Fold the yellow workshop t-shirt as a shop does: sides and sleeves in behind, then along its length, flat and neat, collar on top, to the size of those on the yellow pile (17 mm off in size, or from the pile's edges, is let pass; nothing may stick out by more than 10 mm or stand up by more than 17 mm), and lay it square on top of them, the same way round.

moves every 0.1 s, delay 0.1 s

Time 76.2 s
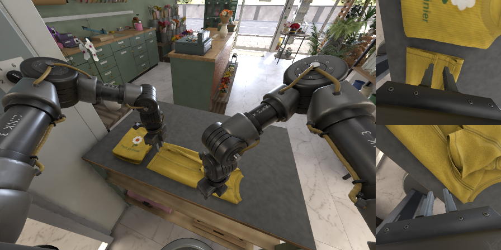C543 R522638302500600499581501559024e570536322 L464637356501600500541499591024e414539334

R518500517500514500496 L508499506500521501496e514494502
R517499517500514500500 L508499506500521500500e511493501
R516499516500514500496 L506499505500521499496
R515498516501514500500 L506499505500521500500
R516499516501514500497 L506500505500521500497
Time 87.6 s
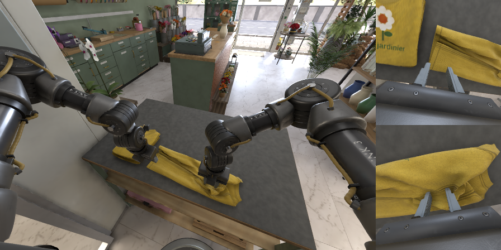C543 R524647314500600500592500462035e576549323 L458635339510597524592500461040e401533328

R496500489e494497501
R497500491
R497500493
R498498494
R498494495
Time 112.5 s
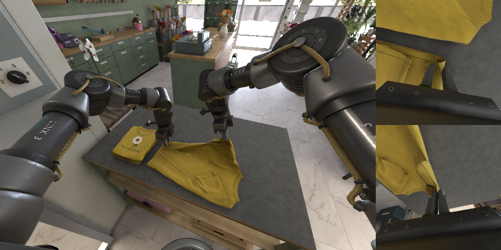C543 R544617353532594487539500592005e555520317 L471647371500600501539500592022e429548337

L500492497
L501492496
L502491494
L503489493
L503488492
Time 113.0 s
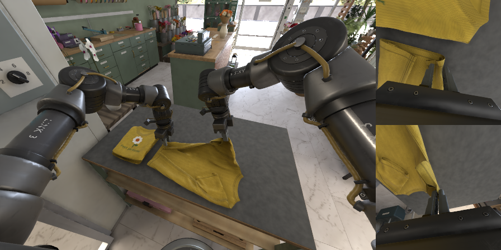C543 R544617353532594487539500592005e555520317 L471644370500600501539500592022e427546337

L504487490
L505487489
L504489491
L502494495
hold
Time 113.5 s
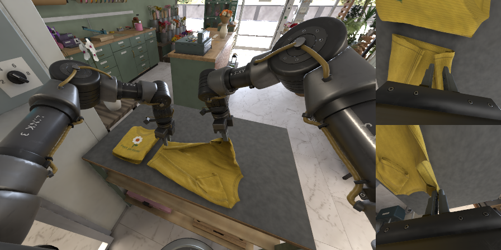C543 R544617353532594487539500592005e555520318 L473638365500600501539499592022e426542336

hold
L504498489502507501528
L509496478503514501500
L512495471504519501500
L512495471504519501500e504490499
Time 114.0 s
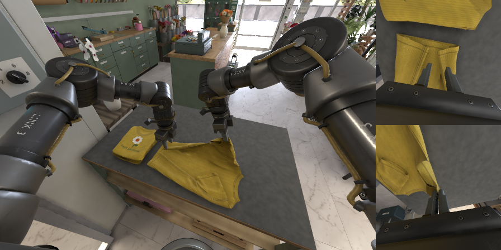C543 R544617353532594487539500592005e555520317 L475636360499600503549497587041e426540336

L512497471504519502500e508489499
L513498473504518502500
L514499474504518502500
L516498474504518501500
L516498475504518501500
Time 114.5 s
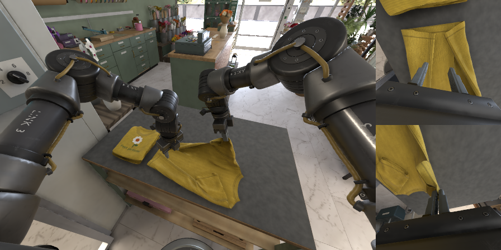C543 R544617353532594487539500592005e555520317 L481635346499599511574493567050e429536335

L517499476504519502500
L518499478504519502500
L519500479504518502500
L520500481504518502500
L521500482504518502500
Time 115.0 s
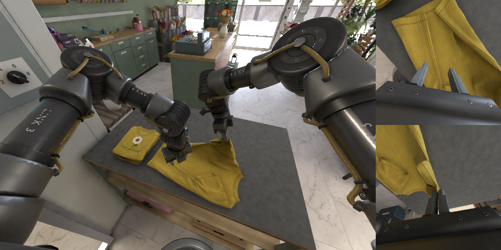C543 R544617353532594487539500592005e555520318 L490635335500598518591492540050e439534335

L524500483504518501500e529496496
L527501482504518501500
L529503481504518501500
L531504480504518502500
L532505480504517502500
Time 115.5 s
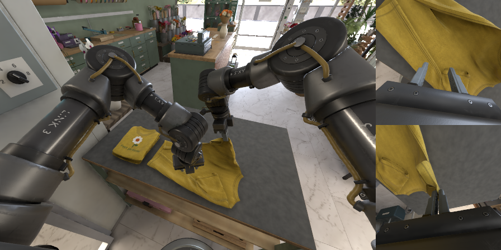C543 R544617353532594487539500592005e555520318 L503635326505597524599493510050e454533333

L533506480504517501500
L532508480504517501500
L530508481504518501500
L526508484504518502500
L522509486504518501500
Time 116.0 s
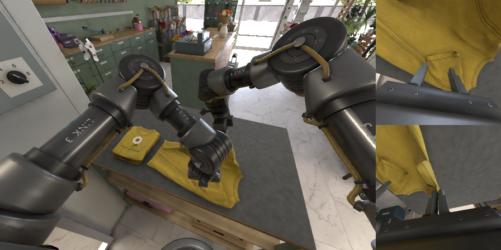C543 R544617353532594487539500592005e555520318 L518639317510595529598496480050e471537328

L516509490504517501500
L511508494503516501500e505517500
L505508497502511501500e499517503
L501508499
L499508500
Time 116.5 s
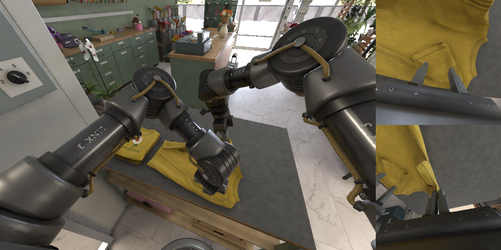C543 R544617353532594487539500592005e555520318 L524643313515594530590499457050e478543326

L500508500
L500509500
L500509500
L500506500
hold
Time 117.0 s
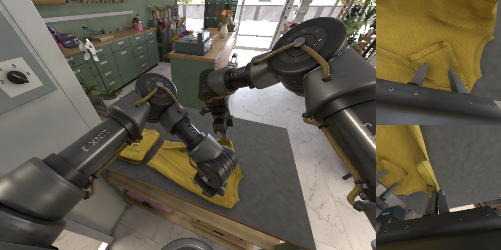C543 R544617353532594487539500592005e555520318 L524647313515594531590499457050e478547327

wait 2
L500500500
hold
L500501500
hold
L500501500
hold
L500501500
hold
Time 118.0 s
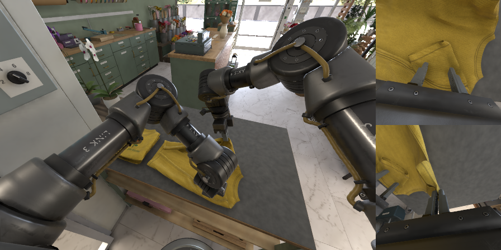C543 R544617353532594487539500592005e555520318 L524648313515594531590499457050e478548327

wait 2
L500501500
hold
L500502500
L500501500500500501500
L501501500
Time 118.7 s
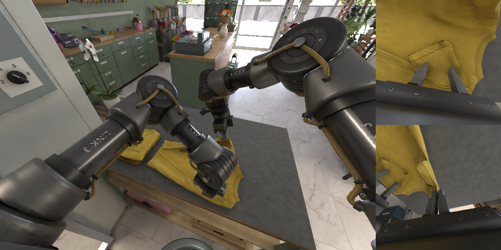C543 R544617353532594487539500592005e555520318 L524649313515594531590499457050e478548327

L501500501
L501500502
L501500503
L502500504
L502500505
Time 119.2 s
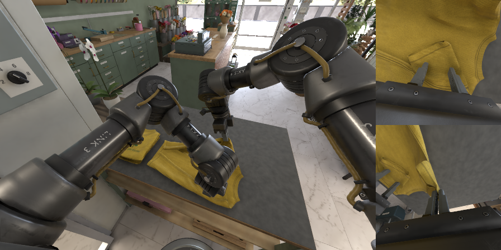C543 R544617353532594487539500592005e555520318 L525649314515594531590500456050e478548327

L503500505
L503500506
L503500506
L503500507
L503500507
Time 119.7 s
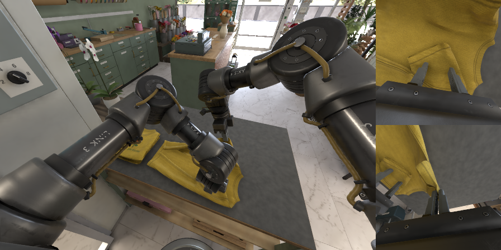C543 R544617353532594487539500592005e555520318 L526649317515594531590500457050e477549327

L504500508
L504500508
L505500509e494508503
L505501510e494511504
Re502503501 L504501510e494510503
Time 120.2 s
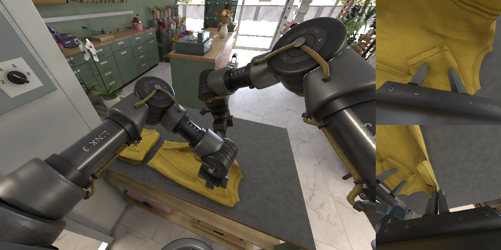C543 R544617353532594487539500592005e555521318 L528649321515594530590500457050e476550328

L502500507e497505502
L501500503
hold
hold
hold
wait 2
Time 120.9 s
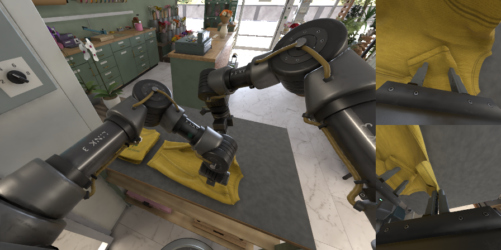C543 R544617353532594487539500592005e555521318 L529649323515594531590500457050e474552329

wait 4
L502500502
L503500504
L504500506
L503500505
L503500505
L502500503
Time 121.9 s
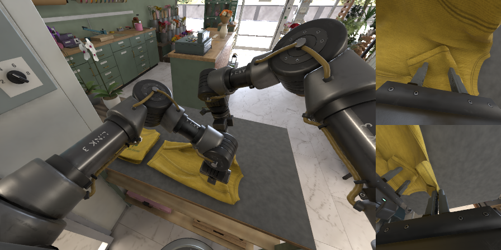C543 R544617353532594487539500592005e555521318 L530648325515594531590500457050e474552329

L502500502
L501500501
L501500501
hold
L500498500
L500496500
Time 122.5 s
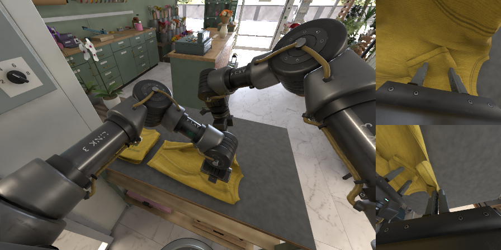C543 R544617353532594487539500592005e555521318 L531648326515594531590500457050e474552329

L499493499
L499490499
L499488498
L498488498
L494488497
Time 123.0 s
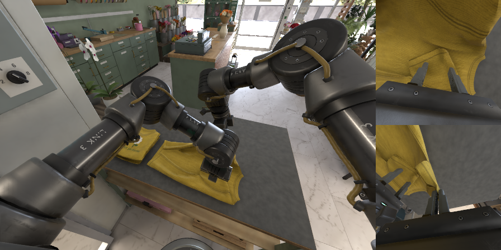C543 R544617353532594487539500592005e555521318 L531645325515594531590500457050e474549329

L489488498
L482488499
L475487501
L469488503
L467489504
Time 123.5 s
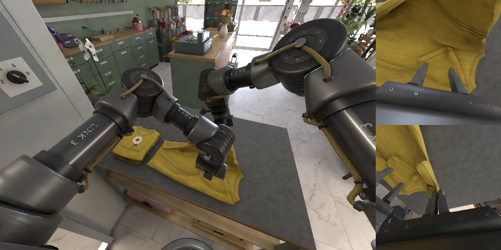C543 R544617353531594487539500592005e555521318 L524639325515594531590500456050e468544331

L467492507
L470494510
L473497513498500501500
L475499515497500502500e470496505
L476500516496500502500e469496504
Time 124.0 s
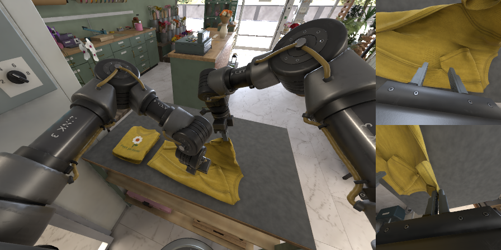C543 R544617353531594487539500592005e555521318 L509635329515594530590500457050e453541335

L476500517495500502500
L475500518495500502500
L474499519495500502500
L474500520496500502500
L474500521496500503500
